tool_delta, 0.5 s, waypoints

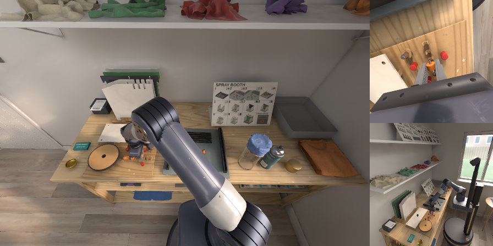R -247 735 398, 0 100 -1, -3 -1 -100, 20. Base. Head 0 49. Camera 785, 0 75 66, 100 0 0

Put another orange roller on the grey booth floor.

R694461485501500565490 B500500500
